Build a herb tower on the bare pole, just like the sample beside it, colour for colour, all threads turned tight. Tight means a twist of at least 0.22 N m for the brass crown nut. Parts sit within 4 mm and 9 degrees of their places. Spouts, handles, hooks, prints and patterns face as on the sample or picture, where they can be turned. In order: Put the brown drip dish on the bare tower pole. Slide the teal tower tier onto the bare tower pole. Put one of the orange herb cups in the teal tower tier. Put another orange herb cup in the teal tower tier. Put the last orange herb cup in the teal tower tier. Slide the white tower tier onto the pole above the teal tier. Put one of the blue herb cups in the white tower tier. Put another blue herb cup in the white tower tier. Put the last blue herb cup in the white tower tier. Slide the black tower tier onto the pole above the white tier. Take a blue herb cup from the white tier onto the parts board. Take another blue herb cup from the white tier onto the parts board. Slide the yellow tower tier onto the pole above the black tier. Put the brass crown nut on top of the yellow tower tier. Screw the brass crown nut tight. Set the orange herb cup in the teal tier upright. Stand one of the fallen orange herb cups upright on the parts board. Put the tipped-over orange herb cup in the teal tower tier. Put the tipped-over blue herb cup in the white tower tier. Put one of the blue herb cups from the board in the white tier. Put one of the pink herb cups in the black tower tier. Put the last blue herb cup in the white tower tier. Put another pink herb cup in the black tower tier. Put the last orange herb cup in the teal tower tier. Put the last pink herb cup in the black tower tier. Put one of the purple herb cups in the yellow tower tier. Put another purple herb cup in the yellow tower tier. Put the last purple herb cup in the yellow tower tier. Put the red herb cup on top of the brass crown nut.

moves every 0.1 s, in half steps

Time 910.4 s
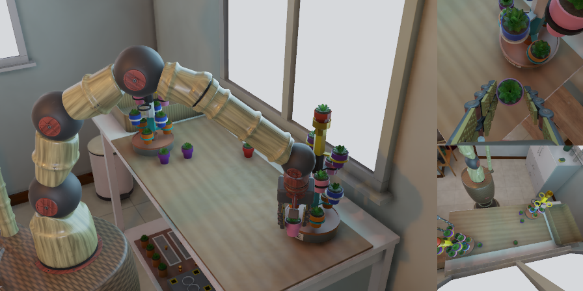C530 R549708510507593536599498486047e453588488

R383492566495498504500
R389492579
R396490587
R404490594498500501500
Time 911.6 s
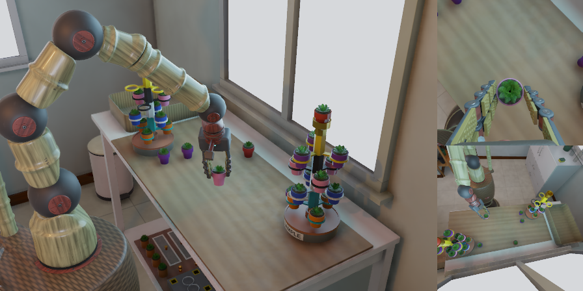C530 R494704570505595531599499486047e419574506

R434480615504498500500
R431478614506498499500
R429476613507498501500
R425472610509496500500
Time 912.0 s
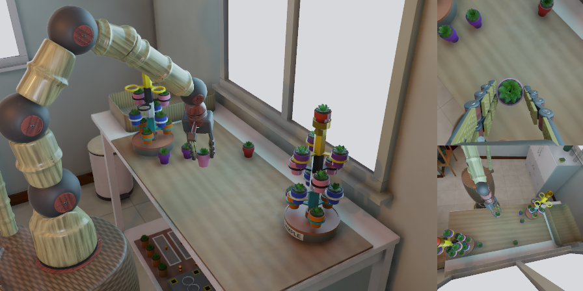C530 R482701590506594533599498487047e415573511

R423466607512496501500
R419460602513496500500
R416456597515496499500
R411452591518494500500
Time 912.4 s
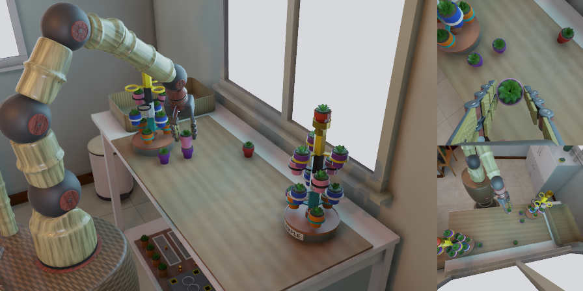C530 R464694614506591540599499489047e410572514

R409448583521492498500
R406442577522492500500
R402440573522492500500
R401442575522492500500
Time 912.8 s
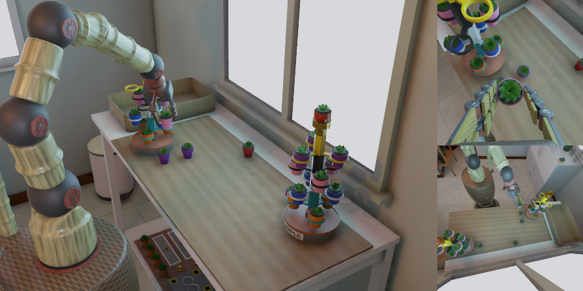C530 R445683630504585552600499494047e403571512

R403446574522492500500
R411454568518494500500
R421464561516494501500
R442480544
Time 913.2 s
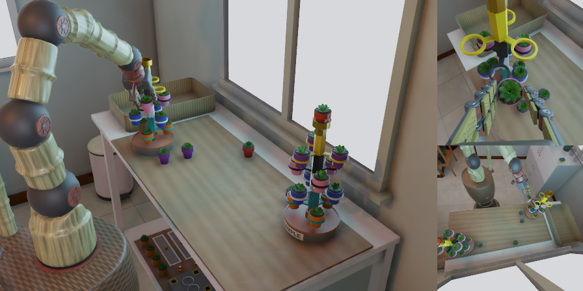C530 R426675643503578562600498498047e399570512

R462490527
R482492513
R493494504
hold
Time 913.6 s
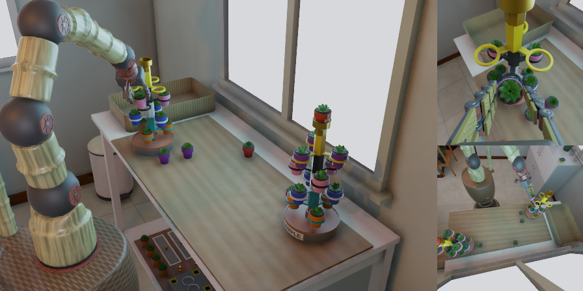C530 R421674648502577564600499499047e399570514

hold
hold
hold
R503498496
R505498496502500499500
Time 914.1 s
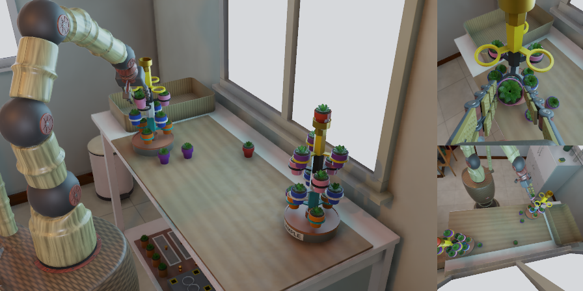C530 R421674648501577564600499499047e399570514

hold
R502496495
hold
hold
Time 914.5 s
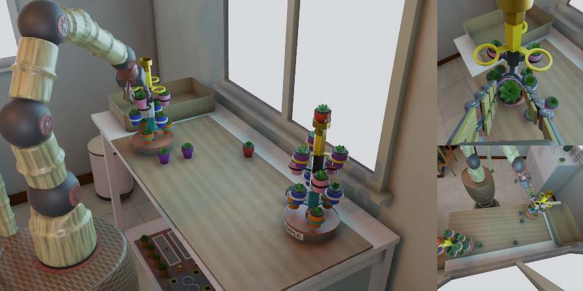C530 R422674647502577564600499499047e399571514

R501502511501500502500
R501508524504500503500
R502512532
R503508530
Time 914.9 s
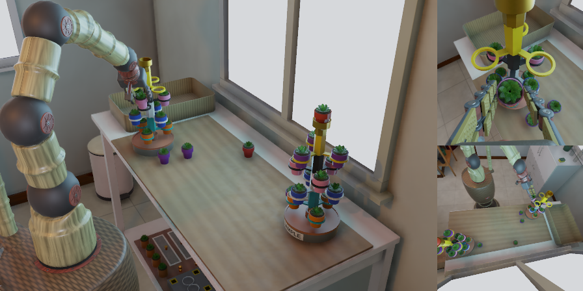C530 R422676651501576565600500499047e400572518

R502502521
R501504511
R500508504
R501516502
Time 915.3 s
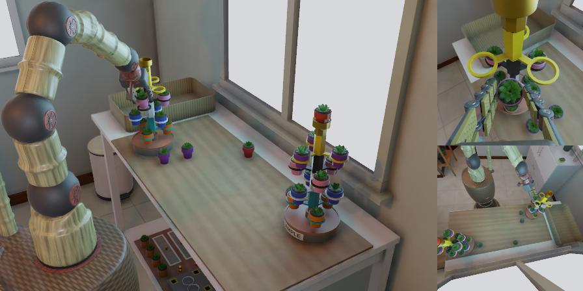C530 R422678655501576565600500499047e401574522

R502518504496500500500
R500516504491500500500
R500508504489500501500
R501506502487500502500
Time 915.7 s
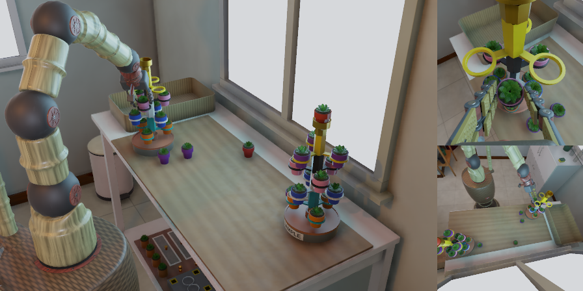C530 R422682657501579561600500499047e402574526

R501502502487500502500
R501502502487500502500
R502504504485500501500
R503506501483500502513
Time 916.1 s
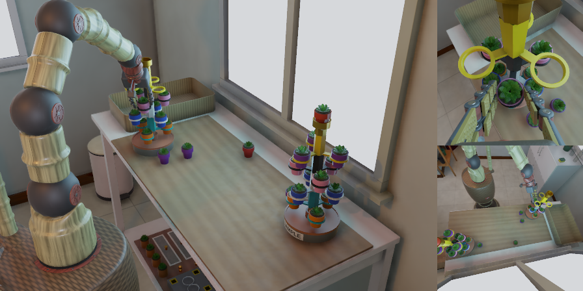C530 R422684658500585553600501499047e403574531

R503502501487500502500
hold
hold
hold
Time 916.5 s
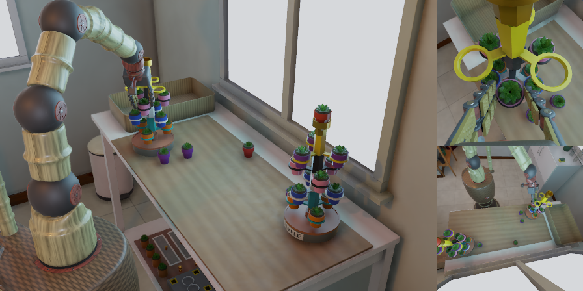C530 R423684658499588548600501499052e403575534

hold
hold
hold
R499488489
R499478476
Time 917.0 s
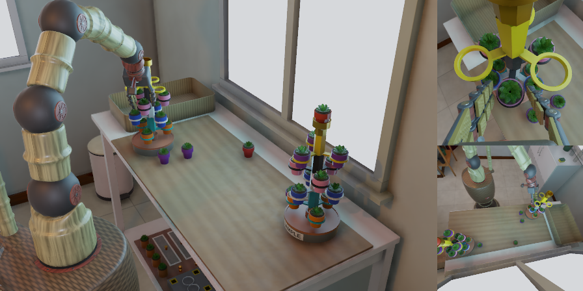C530 R422684658499588548600501499060e403575534

R499462453500498500500
R499456434
R502466428497494499500
R507490432496490500506
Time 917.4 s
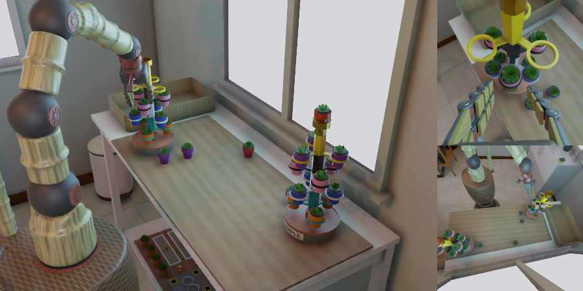C530 R422677647499588548600501501060e401570522

R516528446493484499500
R524560459493480499500
R535588476490474498500
R544602490490470498500
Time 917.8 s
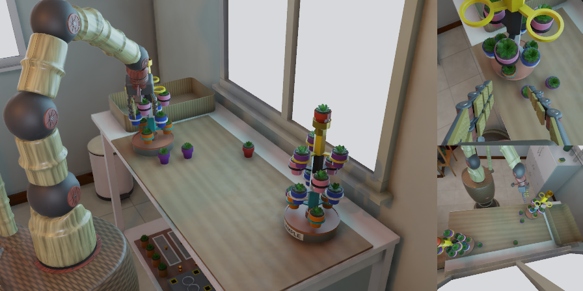C530 R427688639493590543599501515065e404572523

R551610504489470496500
R553608512492474497500
R547596515496482497500
R538582510499490498500
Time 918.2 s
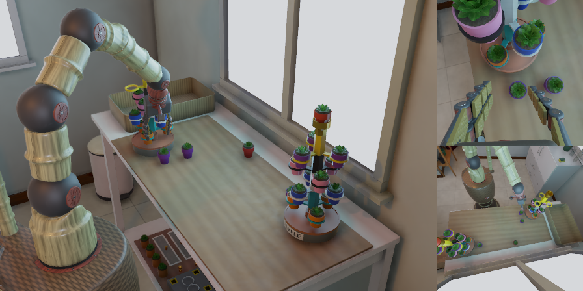C530 R437710641487593535595501533066e414583539

R525556506501496497500
R514534502
R506512499
hold
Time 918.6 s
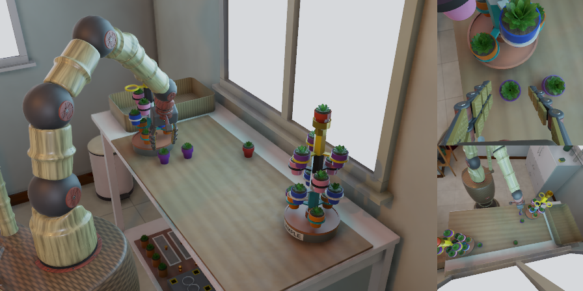C530 R441720642487593535594500535066e418588544

hold
R499496498500500500500
R499498498
R499508498
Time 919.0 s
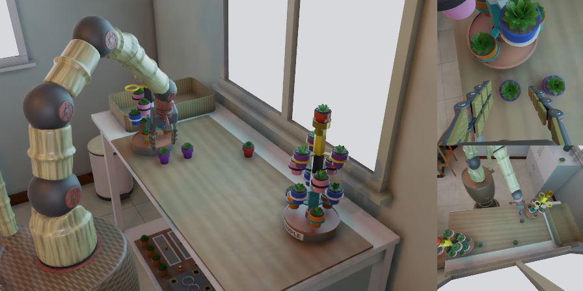C530 R441720642487593535594500534066e418588545

R499520498
R497538499
R497550499500500500494
R497546499
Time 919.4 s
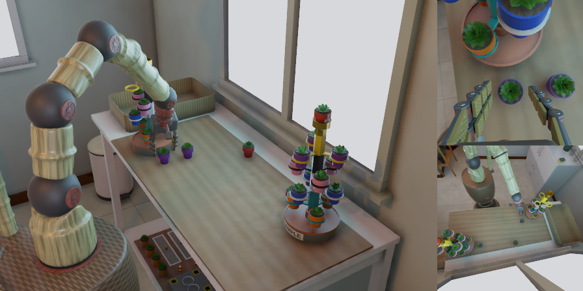C530 R440729643487593535594500534066e419592548

R499528498
R501510497
hold
R501496497
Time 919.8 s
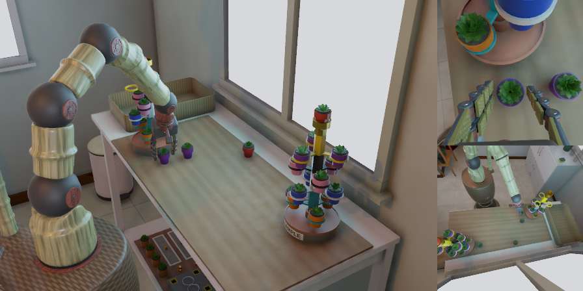C530 R440732643487593535594500534060e420594550

R499496498500500500485
hold
hold
hold
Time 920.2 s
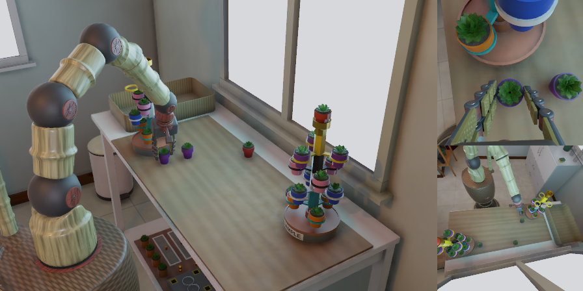C530 R440732643487593535594500534047e420594550

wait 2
R502484495500498500497
R504468489
R508438485500496500500
R509412478500496500500
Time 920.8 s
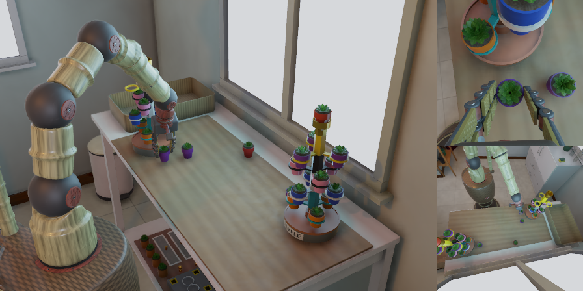C530 R441726642487593535593500536047e419591547

R512386474500494500500
R512372470500492500500
R513366471500492500500
R512368474500492500500
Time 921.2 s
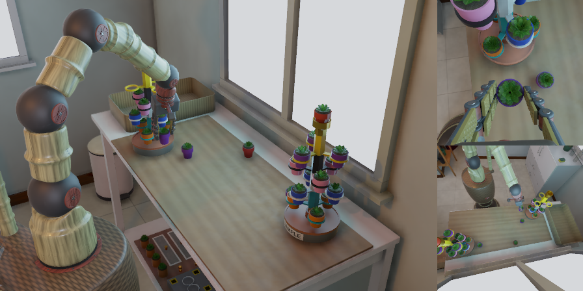C530 R443702636485593535592499540047e415580534

R509374478498490501500
R506382486498488501500
R502390504499484503500
R495396522499478503500
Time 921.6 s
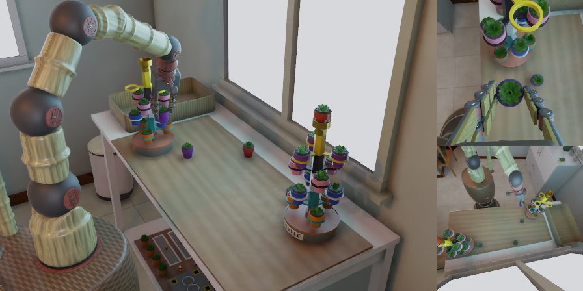C530 R444678634482593533588500547047e412573526

R489396546498474501500
R485400565500472500500
R483420573501474502500
R482446576501480502500
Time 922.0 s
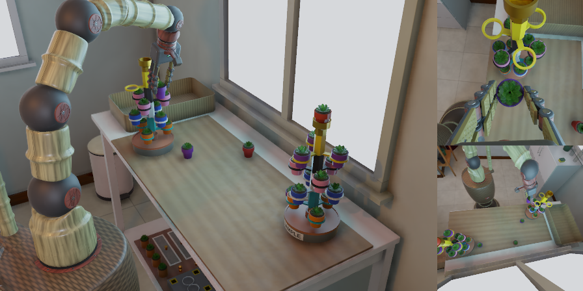C530 R442660646476593528578501563047e414574533

R482474582501486502500
R483494584
R485506565
R491506540503498501500
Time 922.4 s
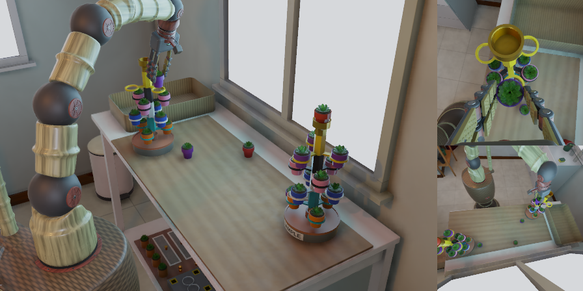C530 R439657661474593526574502568047e417581547

R496500515
hold
hold
hold
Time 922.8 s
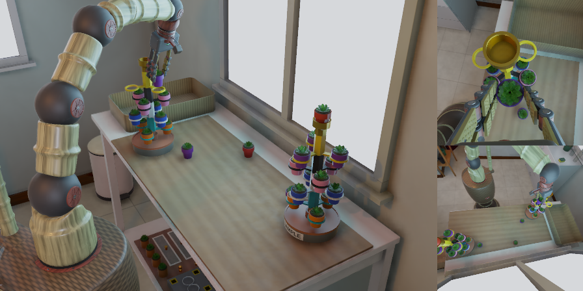C530 R438658664473593527573501568047e417582549

R499512498501502502500
R499526498
R500532496
R502526495501500502500
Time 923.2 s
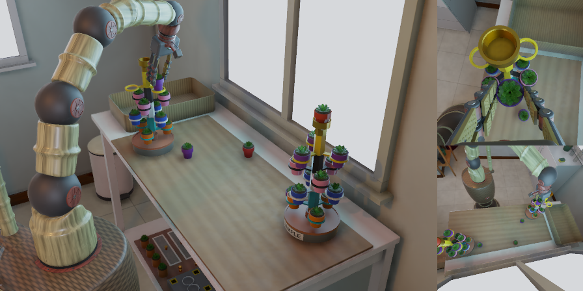C530 R438663665473592527574502568047e418583549

R501522493
R500518496
R499514498
R499510498500500500515
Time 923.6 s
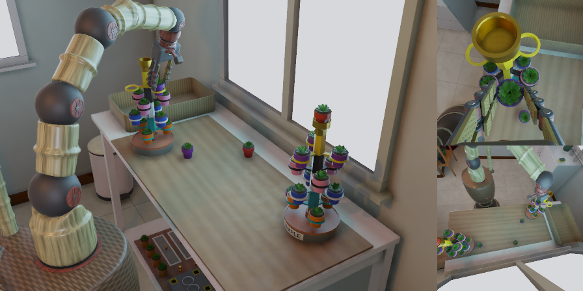C530 R438667665472592527574502568047e418584550

R500504496
hold
hold
hold
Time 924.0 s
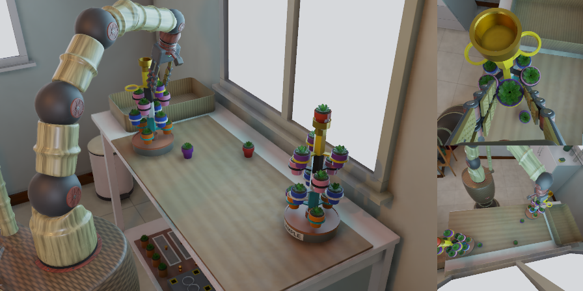C530 R438668665472592527574502568052e418584550

hold
hold
hold
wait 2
R506490490
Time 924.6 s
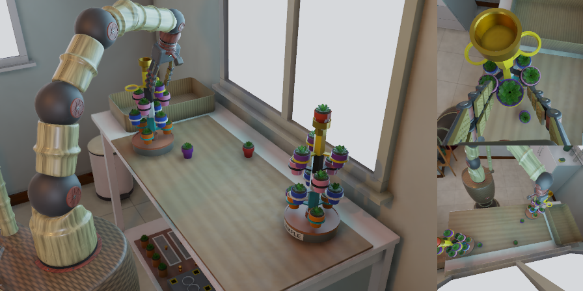C530 R438668665472592527574502568062e418584550

R514484480
R532476460499502498500
R542476444499504498500
R543492439499508498500
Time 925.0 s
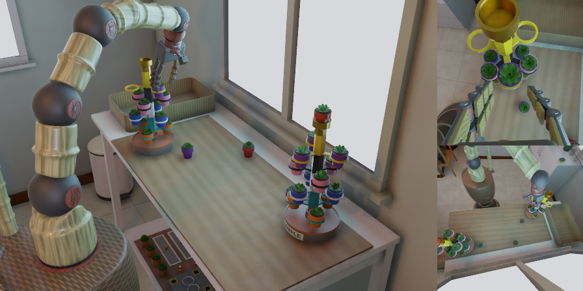C530 R444665657474592528575502566062e419581545

R534516443496512497504
R524554453493520495500
R517582463492526493500
R522600476489534492500
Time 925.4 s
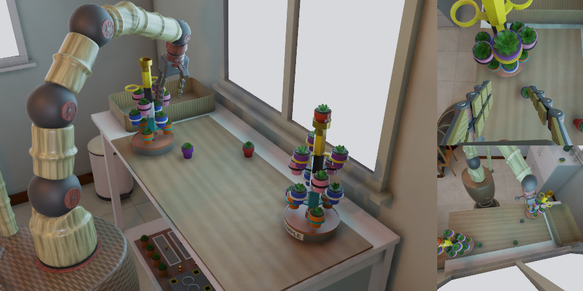C530 R449678648481594527584502554066e418579540

R531602487487540491500
R538600501485544492500
R541598511485544492500
R542594522486542494500
